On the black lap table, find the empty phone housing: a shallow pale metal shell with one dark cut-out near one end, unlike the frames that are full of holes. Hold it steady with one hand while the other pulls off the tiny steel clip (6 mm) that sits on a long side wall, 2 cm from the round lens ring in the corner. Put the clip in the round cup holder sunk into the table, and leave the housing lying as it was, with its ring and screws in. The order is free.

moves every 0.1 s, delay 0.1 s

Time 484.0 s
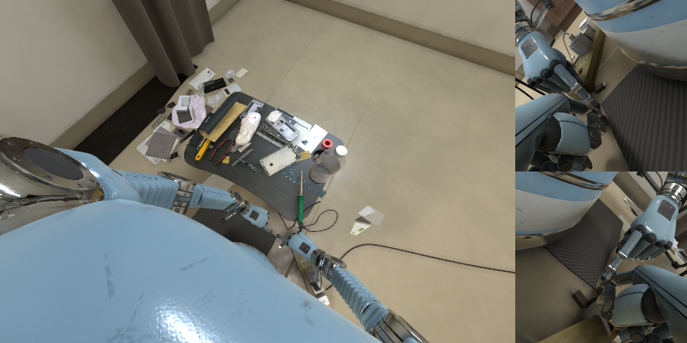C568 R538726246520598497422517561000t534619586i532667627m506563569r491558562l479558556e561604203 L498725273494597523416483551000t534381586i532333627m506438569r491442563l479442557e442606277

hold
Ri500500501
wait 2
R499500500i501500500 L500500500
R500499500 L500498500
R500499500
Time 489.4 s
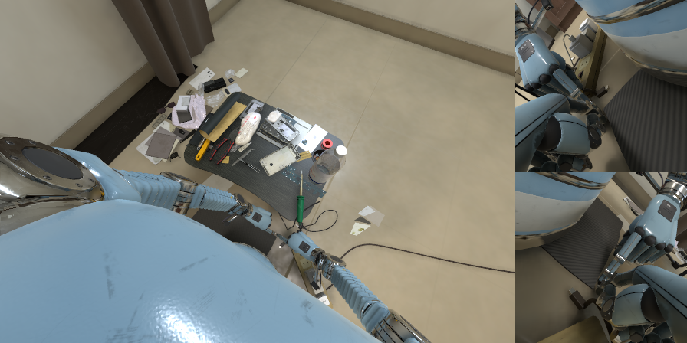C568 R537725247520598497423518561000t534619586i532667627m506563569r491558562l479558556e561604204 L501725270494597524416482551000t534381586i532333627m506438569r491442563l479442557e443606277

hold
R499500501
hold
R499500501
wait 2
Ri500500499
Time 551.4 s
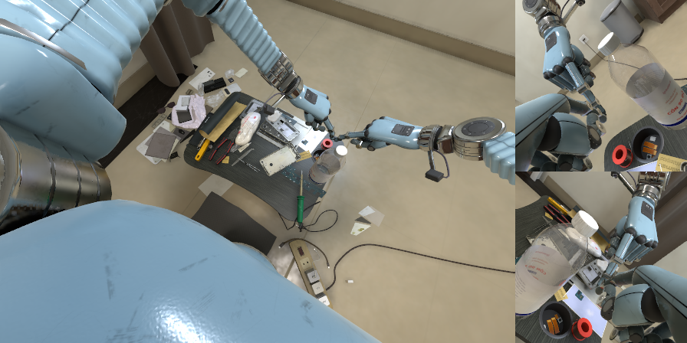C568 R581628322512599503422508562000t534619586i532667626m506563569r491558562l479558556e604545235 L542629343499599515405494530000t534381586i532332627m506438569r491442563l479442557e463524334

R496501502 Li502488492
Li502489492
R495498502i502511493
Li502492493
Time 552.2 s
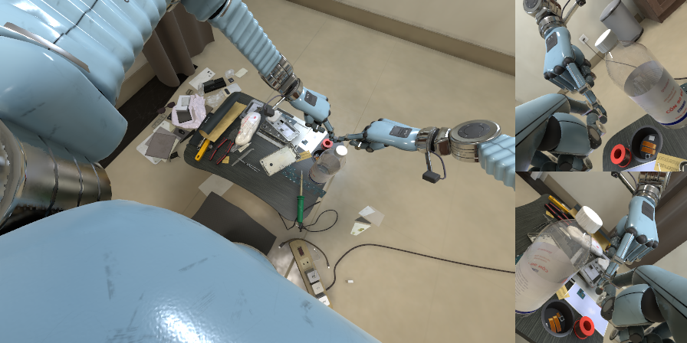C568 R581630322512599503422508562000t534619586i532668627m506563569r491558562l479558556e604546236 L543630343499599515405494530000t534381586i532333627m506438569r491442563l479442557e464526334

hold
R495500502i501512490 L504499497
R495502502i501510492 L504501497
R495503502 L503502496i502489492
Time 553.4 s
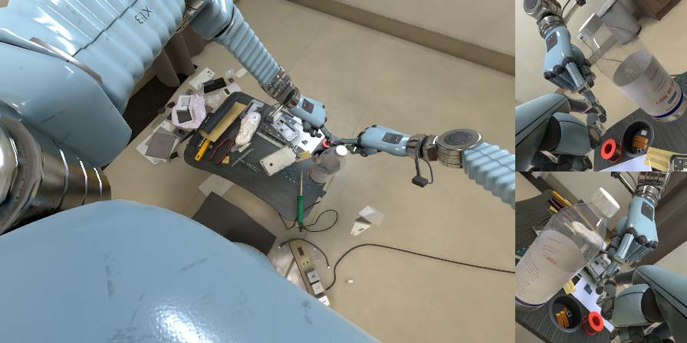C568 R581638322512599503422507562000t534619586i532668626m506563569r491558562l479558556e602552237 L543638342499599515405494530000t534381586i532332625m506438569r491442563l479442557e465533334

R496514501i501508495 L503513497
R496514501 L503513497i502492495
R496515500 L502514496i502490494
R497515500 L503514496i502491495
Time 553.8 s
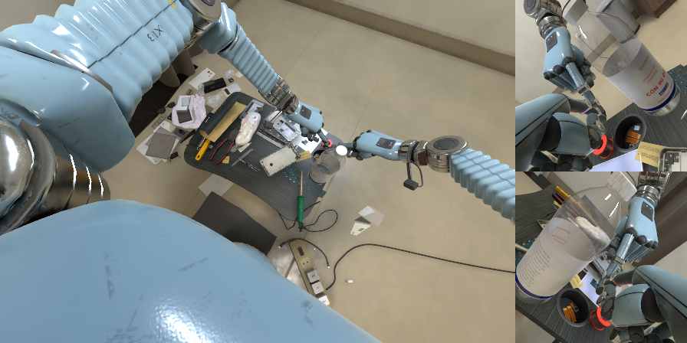C568 R581645322512599503422507562000t534619586i532668626m506563569r491558562l479558556e599557238 L543645342499599515405494530000t534381586i532333626m506438569r491442563l479442557e466539333

R496514501 L503514497500500499500
R496514501 L503514497
R496514501i502508495 L503513497i501493495
R496514501 L502513496
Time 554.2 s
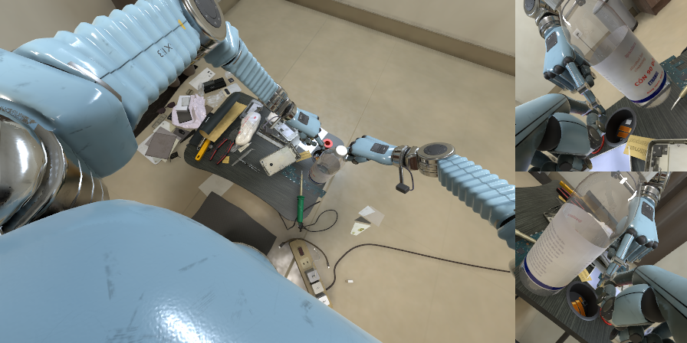C568 R581652321512599503422507562000t534619586i531667627m506563569r491558562l479558556e597562239 L543652342499599515405494530000t534381586i532332627m506438569r491442563l479442557e467546332

R496514500 L502513496
R496512500 L502512497
R496511501i501507495 L503511498
R496510501 L503509498
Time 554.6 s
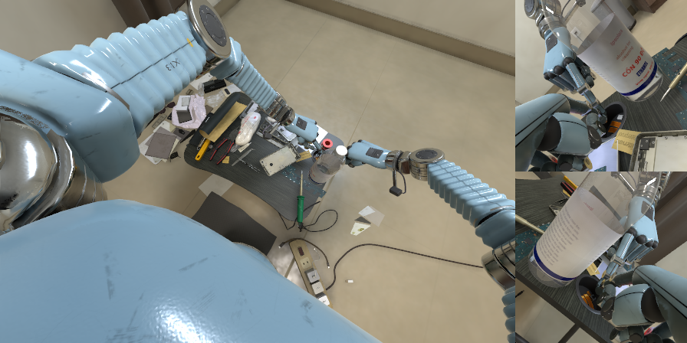C568 R581658321512599503422507562000t534619586i532668627m506563569r491558562l479558556e593567241 L543658341499599515405494530000t534381586i532333627m506438569r491442563l479442557e468551330

R496508501 L503508497
R496506501 L502506497
R497505501 L502504498
R497503501i501507495 L503503498
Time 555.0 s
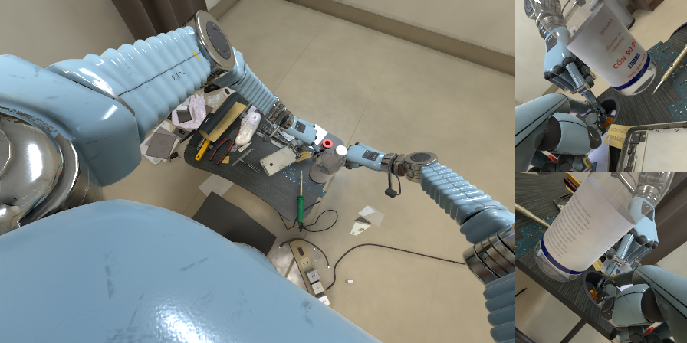C568 R580662321512599503422507562000t534619586i532667627m506563569r491558562l479558556e590571242 L542662341499599515405494530000t534381586i532333627m506438569r491442563l479442557e469555329

R496502501
Ri501507496 L502500498i500493495
hold
R497499501
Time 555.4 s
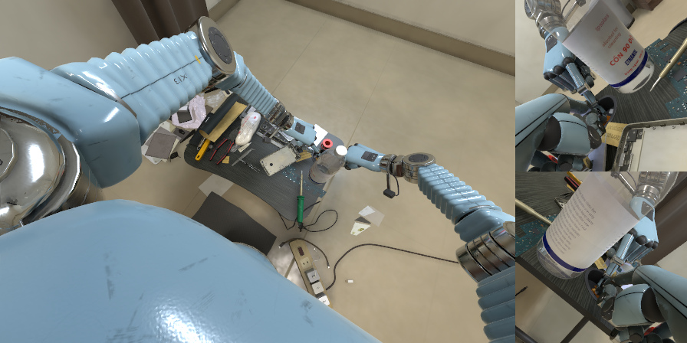C568 R580663321512599504422507562000t534619586i532667627m506563569r491558562l479558556e589572243 L543664341499599515405494530000t534381586i532333627m506438569r491442563l479442557e470557328

Li501492495
Ri502507495
Ri502508494
R497500501 L502500498
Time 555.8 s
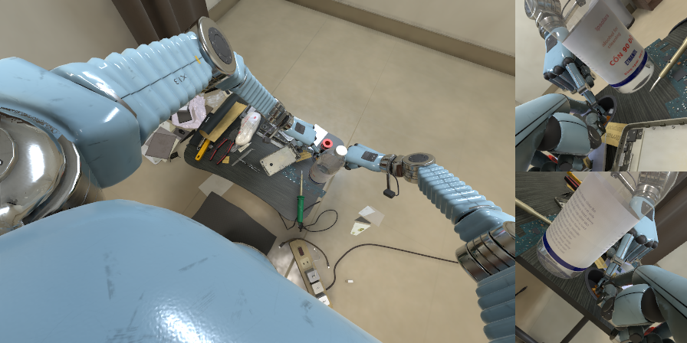C568 R581663321512599504422507562000t534619586i532667627m506563569r491558562l479558556e589572243 L543664341499599515405494530000t534381586i531333627m506438569r491442563l479442557e470557328

R497501501i501507495 L502501498
R496501501 L502501498
R497500501 L501500499
R498500500i501506495
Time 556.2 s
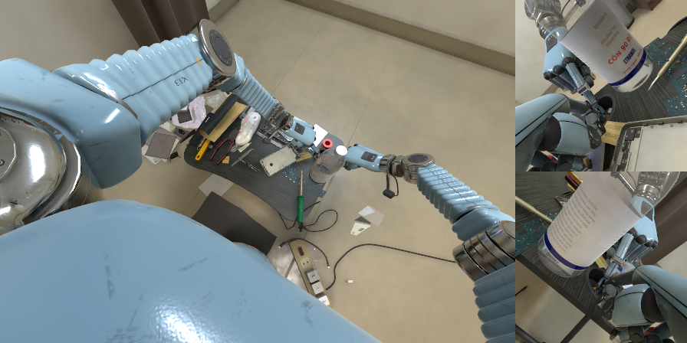C568 R581664321512599503422507562000t534619586i532667627m506563569r491558562l479558556e589572243 L542664341499599515405494530000t534381586i532333627m506438569r491442563l479442557e470557328

R499500500 L500499499i502494495
R499499500i501505496 L500498499
R500499500 L499498500i501495496
R501499500 L499498500
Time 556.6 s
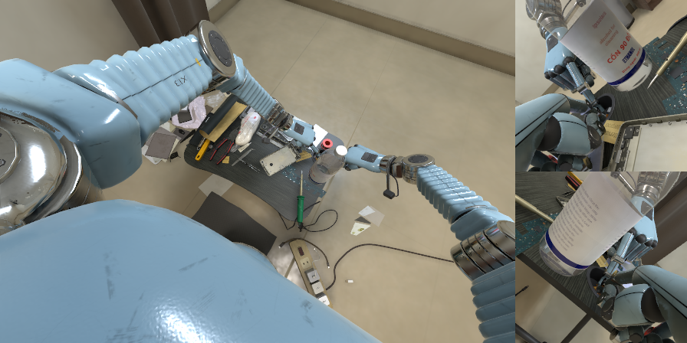C568 R581664321512599504422507562000t534619586i532669625m506563569r491558562l479558556e588572243 L542665341499599515405495530000t534381586i532331625m506438569r491442563l479442557e470558328

R501499500i501504498 L498499500
Ri501504498 L498499500
R500499499i500502499 Li501497498
Ri499500500
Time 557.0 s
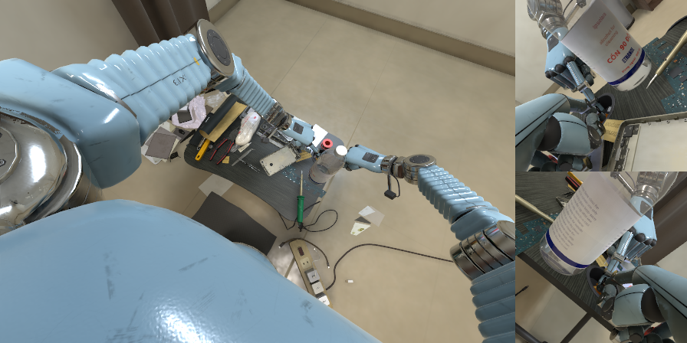C568 R581664320511599504422507562000t534619586i533672623m506563569r491558562l479558556e588573243 L541664342499599515405495530000t534381586i532329624m506438569r491442563l479442557e469557328

Ri499498501 Li501498499
Ri499498501
Ri500498502 Li500499500
Ri500498502 Li499501501
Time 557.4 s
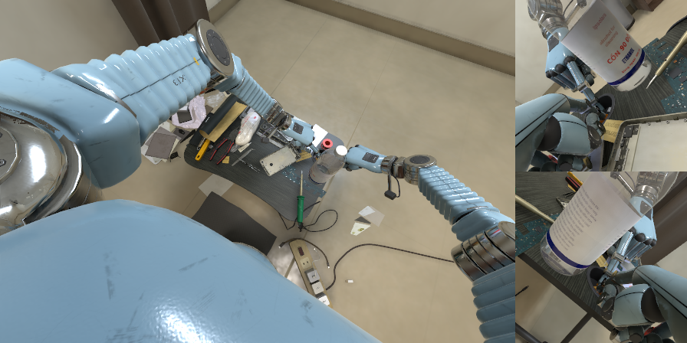C568 R581664320511599504422507562000t534619586i532670625m506563569r491558562l479558556e588573243 L541664341500599515405495530000t534381586i533328623m506438569r491442563l479442557e469557328

Ri500497502 Li499505503
Li499505503
Li499504503
hold
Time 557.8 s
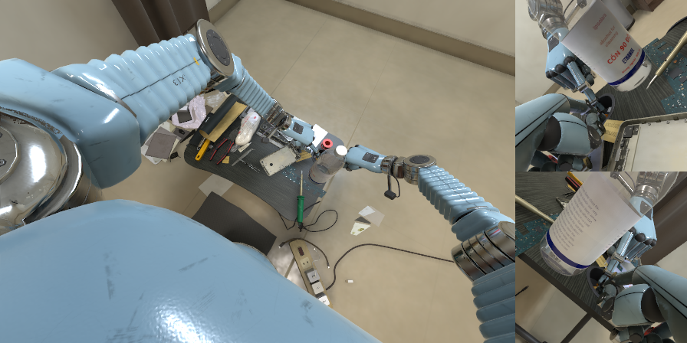C568 R581664320511599504422507562000t534619586i532667627m506563569r491558562l479558556e588573243 L541664341500599515405495530000t534381586i532332626m506438569r491442563l479442557e469557328

hold
hold
hold
R500496500 L500496500
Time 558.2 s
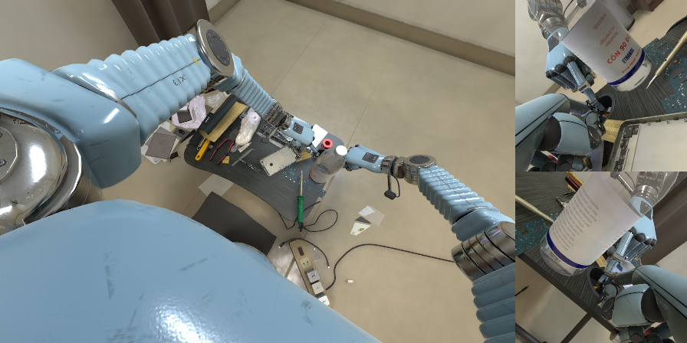C568 R581664320511599504422507562000t534619586i532667627m506563569r491558562l479558556e588573243 L541664341500599515405495530000t534381586i532333627m506438569r491442563l479442557e469557328

R500492500 L500491500
R500486501 L500486501
R501483501 L500483501
R501478501 L500479501
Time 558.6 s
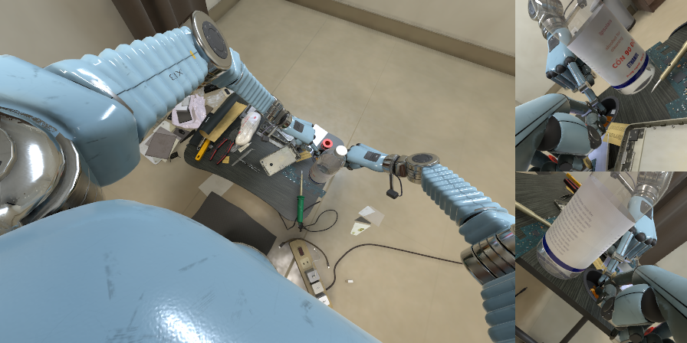C568 R581661320511599504422507562000t534619586i532667627m506563569r491558562l479558556e591570241 L541661342500599515405495530000t534381586i532333627m506438569r491442563l479442557e468554329

R500475501 L501475501
R500473501 L500473501
R499474501 L500473501
R500474501e511480496 L500474501
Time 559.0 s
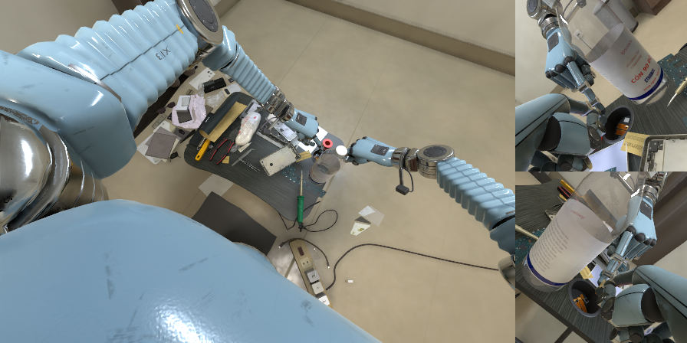C568 R582651321512599504422507562000t534619586i532667627m506563569r491558562l479558556e597563238 L541651342500599515405495530000t534381586i532333627m506438569r491442563l479442557e465545332

R500473502 L500474501
R500473501 L500473501
R500474500 L501474500
R500477500 L500477500e502477501
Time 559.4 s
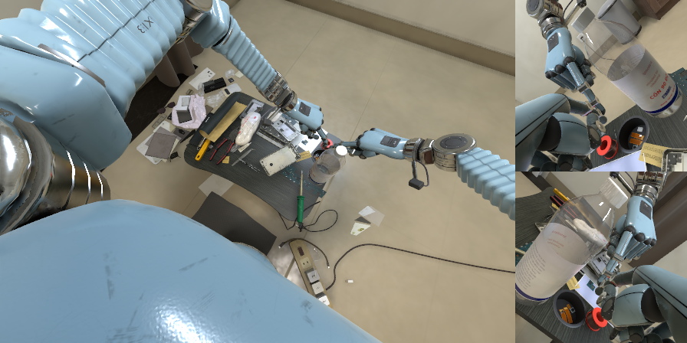C568 R581639322512599504422507562000t534619586i532667627m506563569r491558562l479558556e601555236 L542639343500599515405495530000t534381586i532333627m506438569r491442563l479442557e463535334

R500481500 L500481500e502480500
R500486501 L500486500
R500490500 L500491500
R500495500 L500495500
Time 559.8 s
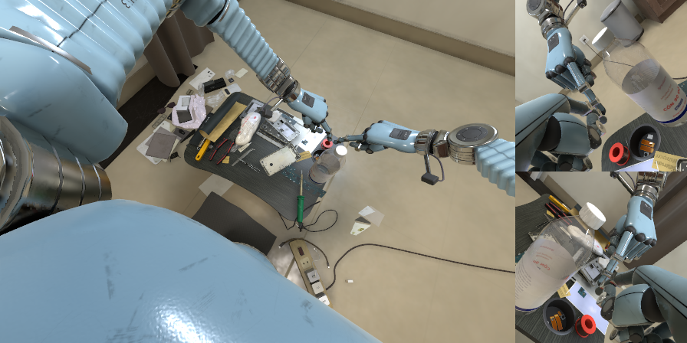C568 R583625320512599504422507562000t534619586i532667627m506563569r491558562l479558556e605544232 L544625341500599515405495530000t534381586i532333627m506438569r491442563l479442557e464521333

hold
hold
hold
hold
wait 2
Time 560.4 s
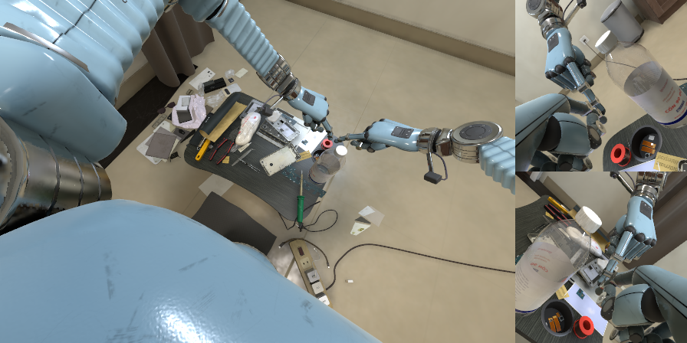C568 R584624320511599504422507562000t534619586i532667627m506563569r491558562l479558556e605543232 L544624341500599515405495530000t534381586i532333627m506438569r491442563l479442557e464520333

hold
Re500505497
Re499512494
Re497517492
Re496519492
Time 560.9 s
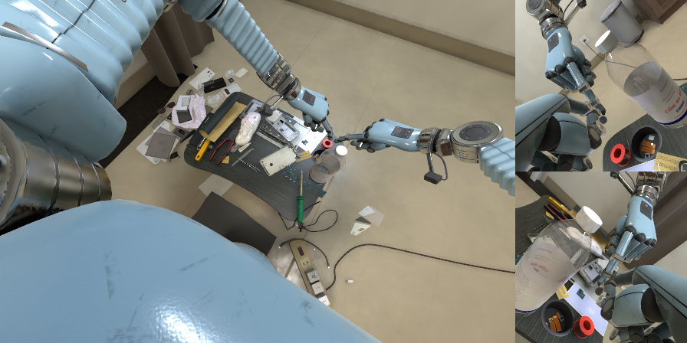C568 R581630322511599504422507562000t534619586i532667627m506563569r491558562l479558556e604551233 L542630343500599515405495530000t534381586i532333627m506438569r491442563l479442557e462526334

R500499499e495520493
Re494520494
Re493520495
R501499499500501500500e494518494 L499499500500499500500
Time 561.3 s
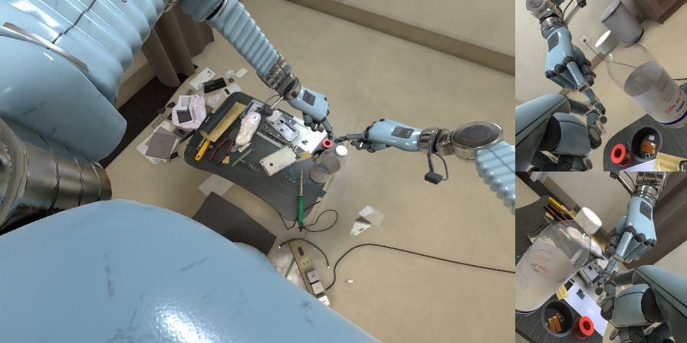C568 R582629322511599504422507562000t534619586i532667627m506563569r491558562l479558556e601560230 L542630343500599515405495530000t534381586i532333627m506438569r491442563l479442557e462526335

R505493495500504500500e500508488 L494497501499497500500
R509486489501506501500e507496480 L490493503499495500500
R514480483502509502500 L485491505499492499500
R515477479501511502500 L482492506499490499500
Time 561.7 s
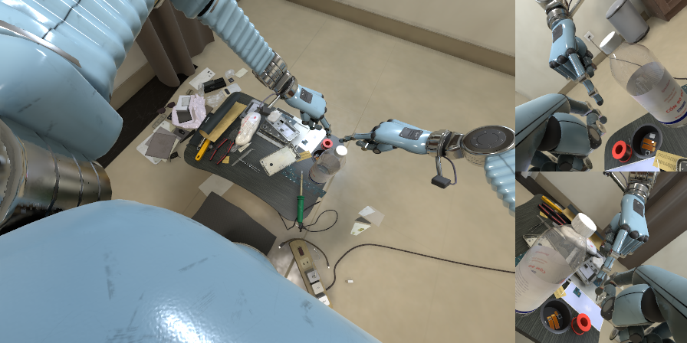C568 R584625318511599504426505567000t534619586i532667627m506563569r491558562l479558556e602563224 L539628344499599514403496524000t534381586i532333627m506438569r491442563l479442557e459525335

R514477476501512502500 L480492507498490499500
R513477475501512503500 L480492508498490499500
R510479472501512503500 L480493509498489499500
R507480470501511503500 L479494509498489499500
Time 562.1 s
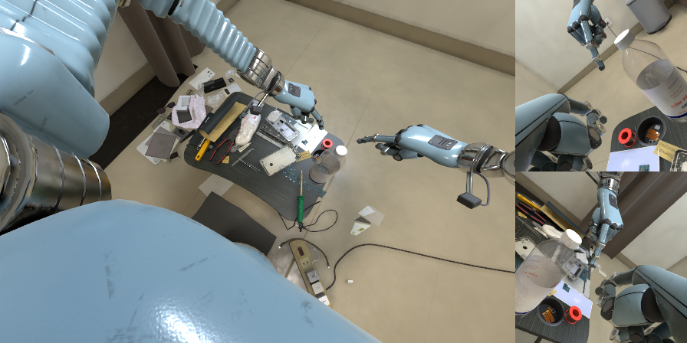C568 R590615308508600504440502580000t534619586i532667627m506563569r491558562l479558556e607555208 L530625347498599511400497509000t534381586i532333627m506438569r491442563l479442557e446524335

R504483469501511503500 L479495510498490499500
R502485468501511503500 L478496511498490499500
R498487466501511502500e499458467 L478496512498490500500
R495488466501510502500 L478496513499490500500
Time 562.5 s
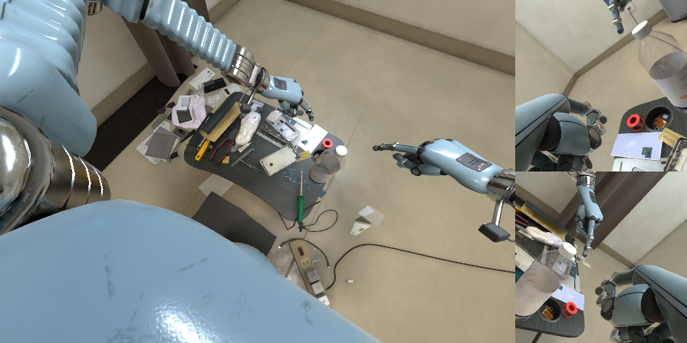C568 R592608294505600505454498589000t534619586i532667627m506563569r491558562l479558556e608543191 L521623352498600508400499493000t534381586i532333627m506438569r491442563l479442557e434525333

R492491466501509503500 L478497514499490499500
R491494468501509502500 L479498513499490499500
R492497477500506501500 L484499510499493499500
R494499486500503501500 L490500507499496500500
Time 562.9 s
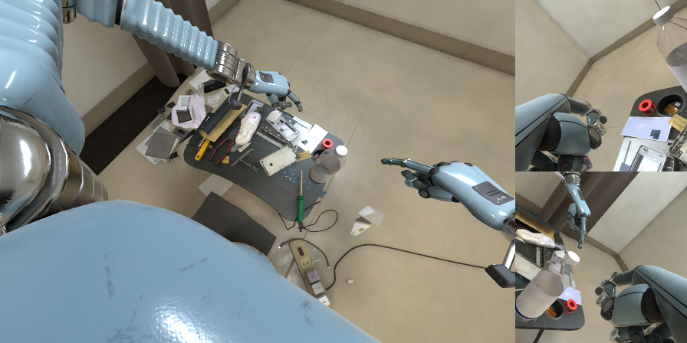C568 R588604280504600506468495595000t534619586i532667627m506563569r491558562l479558556e605522181 L512621357498600505402499478000t534381586i532333627m506438569r491442563l479442557e424526329

R496500489500502501500 L493500505499497500500
R496500489500502501500 L493499504500497500500
R496500489500502501500 L493499504500497500500
R496500490500503500500 L493499505500497500500
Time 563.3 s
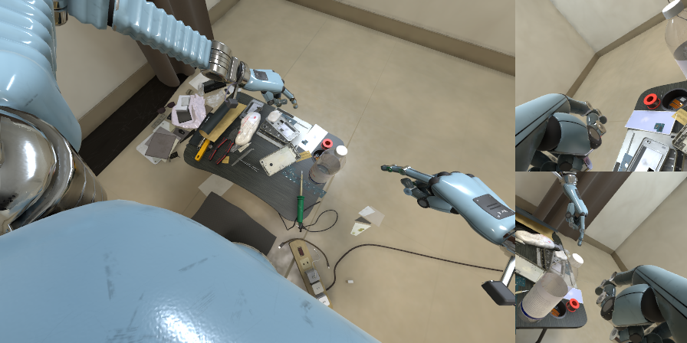C568 R586604276502600507471494596000t534619586i532667627m506563569r491558562l479558556e603517178 L508621359498600504404499473000t534381586i532333627m506438569r491442563l479442557e421526328

R495499488500503500500 L492500506500496499500
R492499485500503501500 L490500508499495499500
R491500483500504501500 L487500509499495500500
R490501482500504501500 L487500510499495500500
